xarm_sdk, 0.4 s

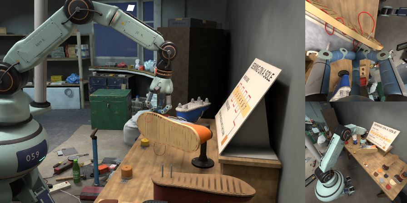R 475 265 201, -16 -1 -99, -92 36 15, 0, tips 0 -10 133, 5 3 134, -6 2 135. Base. Camera 875 -725 505, -38 89 -23, 92 39 0
arm.set_servo_cartesian([475.4, 264.9, 201.3, 171.5, -3.6, -110.8])
arm.set_gripper_position(0)
arm.move_thumb(0.0, -9.7, 132.9)
arm.move_index(5.2, 2.6, 134.0)
arm.move_middle(-5.6, 2.1, 134.7)
base.move(0.0, 0.0, 0.0)

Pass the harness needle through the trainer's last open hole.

arm.set_servo_cartesian([485.8, 295.7, 202.0, 173.0, -0.2, -112.7])
arm.move_thumb(0.0, 0.5, 126.1)
arm.move_index(-8.6, -5.5, 121.3)
arm.move_middle(11.0, -6.5, 121.0)
